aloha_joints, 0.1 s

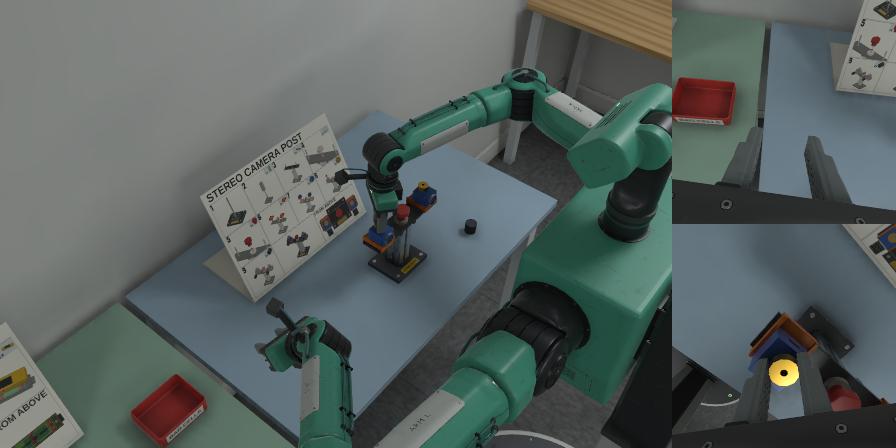R joints 84 23 -91 96 84 -87 -159, 573 -38 206, 0 0 -100, 79 -61 0, 24. L joints -5 96 -14 137 33 -43 -111, 501 388 257, 74 -7 -67, -9 -100 0, 40. Torso joints 718. Base. Camera -154 943 1444, 46 -53 -71, -75 -66 0
[-0.088, 1.682, -0.251, 2.386, 0.575, -0.756, -1.932, 0.36, 1.460, 0.402, -1.587, 1.680, 1.458, -1.518, -2.772, 0.22, 0.718, 0.000, 0.000, 0.000]

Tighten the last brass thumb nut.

[-0.087, 1.683, -0.253, 2.387, 0.574, -0.755, -1.931, 0.36, 1.455, 0.402, -1.580, 1.681, 1.454, -1.525, -2.655, 0.11, 0.718, 0.000, 0.000, 0.000]
